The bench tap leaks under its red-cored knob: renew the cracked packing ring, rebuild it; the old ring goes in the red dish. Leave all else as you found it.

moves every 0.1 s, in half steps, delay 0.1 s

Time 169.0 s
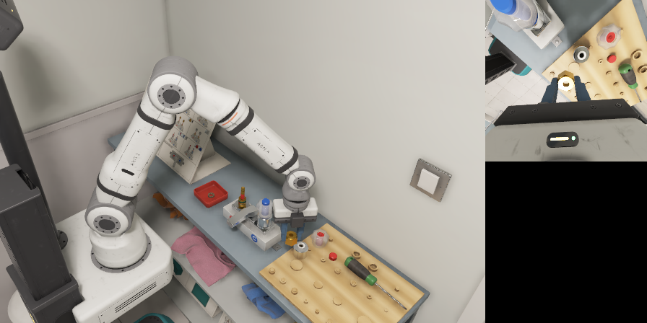C538 R539724453501600500600499508032e465606453

R444440583501482503500
R442454586501482503500
R439468591502482501500
R434486596502482501500
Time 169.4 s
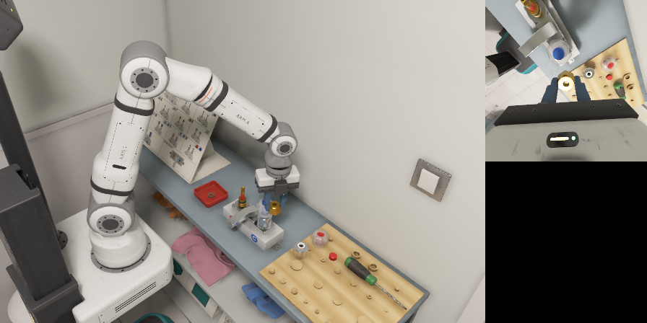C538 R526710472500600499598500522032e450600458

R434502596500480500500
R438516593500480500500
R443522585502482501500
R457526565502488501500
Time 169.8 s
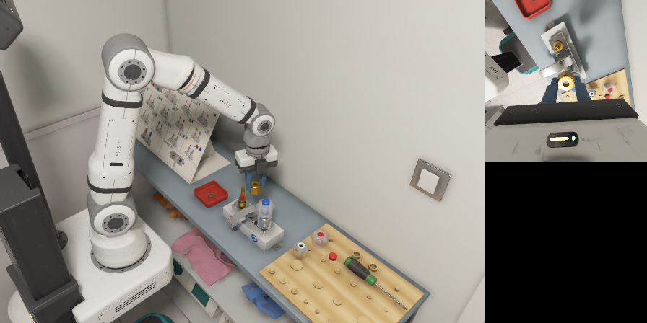C538 R513709491501600499594500535032e442598461

R469526544502492501500
R485520526
R494512510
R499506502500498500500
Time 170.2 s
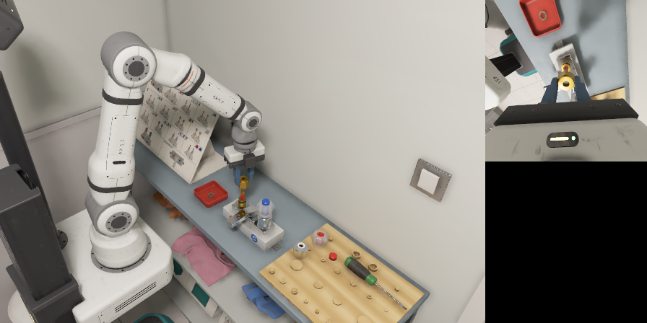C538 R506714501500600500591500541032e443599464

hold
hold
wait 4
R500502500
R500504500
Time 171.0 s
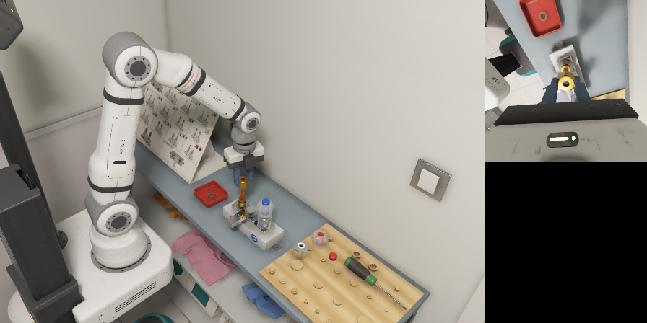C538 R506715501500600500591500541032e443599465

R500506500
R500508500
R500510500
R501512498
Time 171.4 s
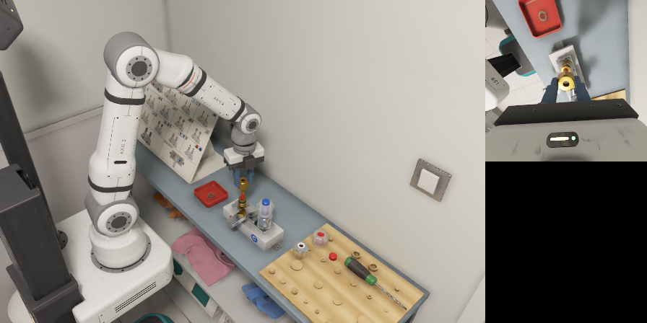C538 R506716501500600500591500541032e444599465

R501512498
R500510500
R500510500
R500510500
